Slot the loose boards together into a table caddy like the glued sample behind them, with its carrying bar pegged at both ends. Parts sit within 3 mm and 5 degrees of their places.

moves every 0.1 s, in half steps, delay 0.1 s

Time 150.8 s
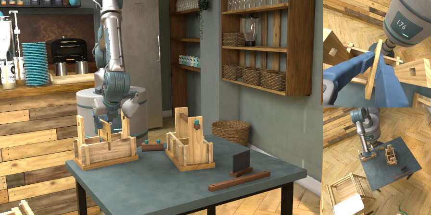C512 R440590606467572561587499549008e452465622

hold
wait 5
R501498503
hold
hold
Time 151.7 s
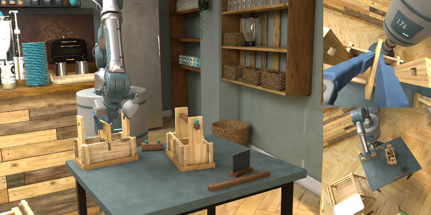C512 R440591607467573560587499549008e452466621

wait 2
R499508502
R499520502
R499528502
R499530502
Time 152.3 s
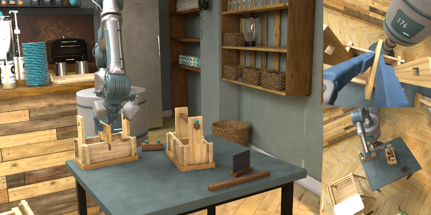C512 R440593607467572561587499549008e452467620

R499526502
R499516502
R501508503
R501506503
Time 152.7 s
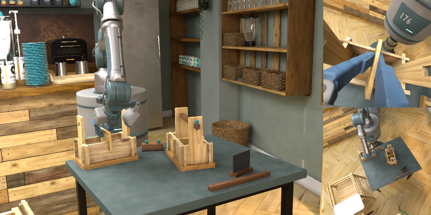C512 R440599607467572561587499548008e453471618

hold
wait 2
R499502502
R499496502
R499492502
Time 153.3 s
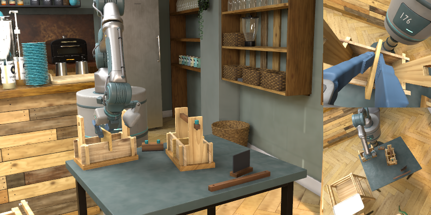C512 R441599607467572561587499549008e453472617

R498488504
hold
hold
hold
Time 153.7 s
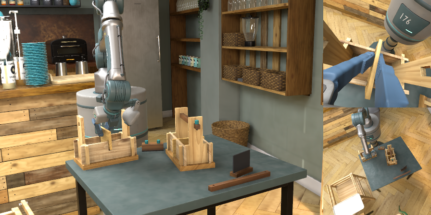C512 R440597607468573560587499549008e452470618

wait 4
R500498500
R500500500
R500504500
R499508502
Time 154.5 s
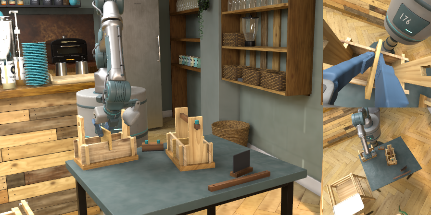C512 R441598607467573561587499549008e453470618

R499506502
R499504502
hold
hold
hold
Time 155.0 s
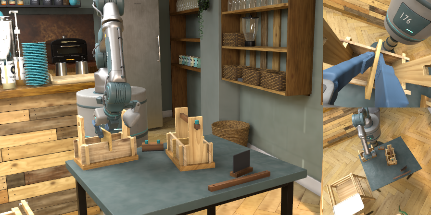C512 R441599607467572561587499548008e453472617

R499498502
R499494502
R501490503
R501488503
hold
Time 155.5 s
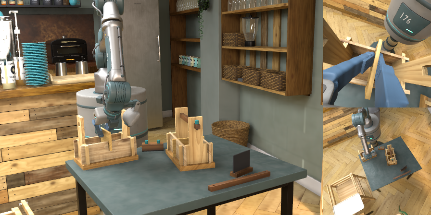C512 R441598606468573561587499549008e453471618

R499494502
R499496502
hold
hold
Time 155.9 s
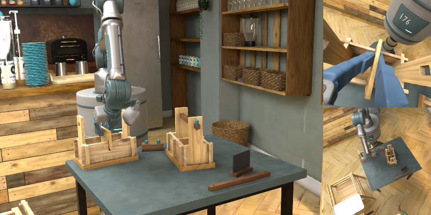C512 R441597607467573561587499549008e453470618

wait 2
R498502504498500499500
R496504504496502498500
R496506504496502498500
R496508503
R499508502
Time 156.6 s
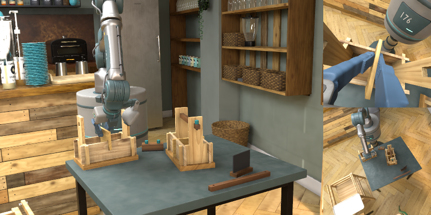C512 R440598607469574560588499548008e452470619

R500506500
R499504502
hold
hold
